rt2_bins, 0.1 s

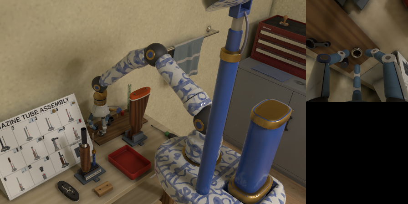R 591 103 54, 0 0 -100, -19 98 0, 45, tips 0 -30 146, 27 15 146, -26 15 147. Base. Camera -488 926 1095, 56 -62 -54, -71 -70 7

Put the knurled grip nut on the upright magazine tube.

0 128 128 126 128 128 128 174 128 128 128 128 128 128 128 128 128 128 128 128
